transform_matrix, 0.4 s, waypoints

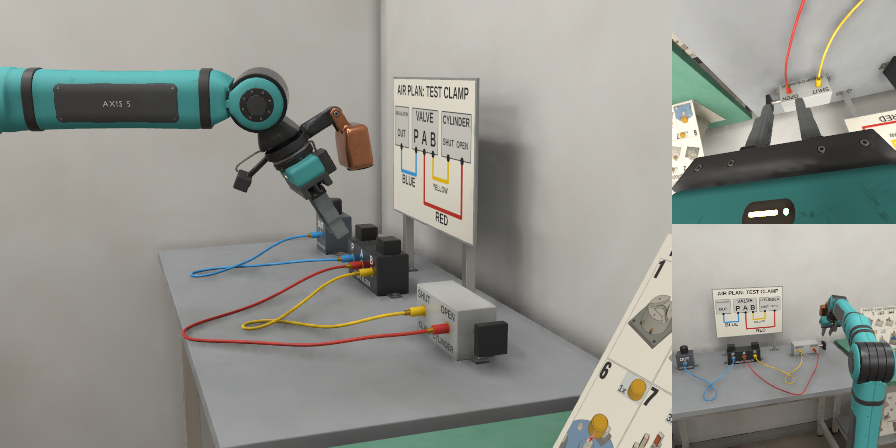R 666 -328 225, 47 -15 -87, 29 96 0, 32. Camera 49 -1340 461, 51 84 -19, 85 -52 -2
matrix: -0.831 0.294 0.473 0.666 0.255 0.956 -0.147 -0.328 -0.495 -0.001 -0.869 0.225; gripper: 0.032

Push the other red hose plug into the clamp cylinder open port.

done
